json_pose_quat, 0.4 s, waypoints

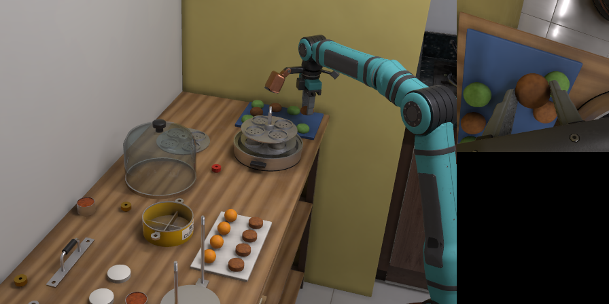R 448 -688 83, 0 0 -100, -26 97 0, 44. Camera 660 1252 1019, 3 -86 -50, -100 -5 3
{"arm": {"position": [0.448, -0.688, 0.083], "rotation": [0.001, 0.130, -0.991, 0.002], "gripper": 0.044}}

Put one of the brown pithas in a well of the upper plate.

{"arm": {"position": [0.517, -0.564, 0.138], "rotation": [0.001, 0.130, -0.991, 0.001], "gripper": 0.043}}
